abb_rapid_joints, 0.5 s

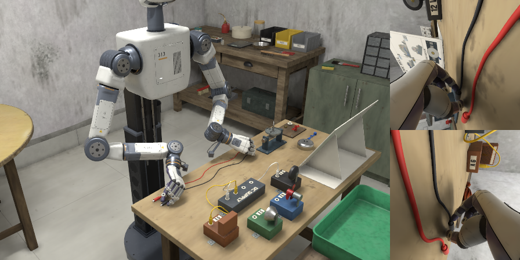R joints 3 29 -62 105 -43 -101 44, 357 -245 12, 3 -79 -62, 100 0 5, 9, tips 13 29 125, 16 64 126, 6 43 74, -10 40 66, -21 39 60. L joints -3 33 -54 108 -45 -93 42, 359 289 11, 4 79 -61, -100 1 -5, 9, tips 13 -29 125, 15 -63 125, 6 -43 74, -10 -41 66, -21 -39 60. Torso joints 832. Base. Camera 1298 -981 937, -64 62 -46, 70 72 -2
T_ROB_R: MoveAbsJ [3.2,29.2,-62.3,105.4,-43.2,-100.9,44.2], vmax, fine, tool0;
T_ROB_R: g_MoveTo 9.3;
T_ROB_R: Set_thumb [13.2,29.1,124.8];
T_ROB_R: Set_index [15.6,63.6,125.6];
T_ROB_R: Set_middle [5.9,43.3,74.1];
T_ROB_R: Set_ring [-9.7,40.1,65.8];
T_ROB_R: Set_little [-21.4,39.0,59.6];
T_ROB_L: MoveAbsJ [-3.1,33.2,-53.6,107.5,-44.6,-93.4,42.2], vmax, fine, tool0;
T_ROB_L: g_MoveTo 8.8;
T_ROB_L: Set_thumb [12.8,-29.4,124.5];
T_ROB_L: Set_index [15.5,-63.2,125.5];
T_ROB_L: Set_middle [6.1,-43.1,74.2];
T_ROB_L: Set_ring [-10.1,-40.6,66.0];
T_ROB_L: Set_little [-21.4,-39.3,59.6];
Set_torso [832.4];
Set_base [0.0,0.0,0.0];

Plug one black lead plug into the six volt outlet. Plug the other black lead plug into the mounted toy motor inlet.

T_ROB_R: MoveAbsJ [3.2,29.3,-62.3,105.3,-43.2,-100.7,44.3], vmax, fine, tool0;
T_ROB_R: g_MoveTo 0.0;
T_ROB_R: Set_thumb [14.9,37.8,124.7];
T_ROB_R: Set_index [15.9,54.5,125.8];
T_ROB_R: Set_middle [5.8,43.4,74.3];
T_ROB_R: Set_ring [-9.8,40.1,65.5];
T_ROB_R: Set_little [-21.6,39.1,59.2];
T_ROB_L: MoveAbsJ [-3.1,33.4,-53.6,107.3,-44.5,-93.1,42.4], vmax, fine, tool0;
T_ROB_L: g_MoveTo 0.0;
T_ROB_L: Set_thumb [14.9,-38.7,124.7];
T_ROB_L: Set_index [15.9,-55.3,125.7];
T_ROB_L: Set_middle [5.7,-43.4,74.6];
T_ROB_L: Set_little [-20.7,-39.3,59.0];
Set_base [0.0,-0.1,0.0];
